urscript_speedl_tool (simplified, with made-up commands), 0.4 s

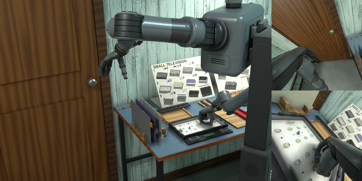R 365 958 1705, 0 100 0, -69 0 72, 0, tips 17 33 107, 24 52 108, 6 44 67, -13 42 59. L -123 532 1463, 0 100 -1, 81 0 -59, 96, tips 17 13 122, 29 -106 123, 6 -107 125, -18 -107 121. Base. Camera 968, -2 39 92, 100 5 0

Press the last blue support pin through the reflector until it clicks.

right: speedl(in_tool([0.000, 0.000, -0.005, 0.00, 0.00, 0.00]), a=5)
right: rq_move(255)
right: set_thumb([-0.004, -0.012, 0.005])
right: set_index([0.000, 0.008, 0.003])
right: set_middle([0.000, 0.000, 0.000])
right: set_ring([0.000, 0.000, 0.000])
left: speedl(in_tool([0.000, 0.000, 0.000, 0.00, 0.00, 0.00]), a=5)
left: rq_move(0)
left: set_thumb([0.000, 0.000, 0.000])
left: set_index([0.000, 0.000, 0.000])
left: set_middle([0.000, 0.000, 0.000])
left: set_ring([0.000, 0.000, 0.000])
set_base([0.000, 0.000, 0.000])
